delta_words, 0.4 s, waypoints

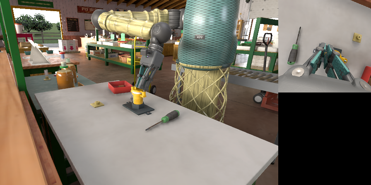R 18 207 713, -32 92 -24, -60 0 80, 7. Camera 331, 0 32 95, 100 -2 0

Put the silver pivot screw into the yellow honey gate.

R left 1 near 1 tipaway 0 open 17
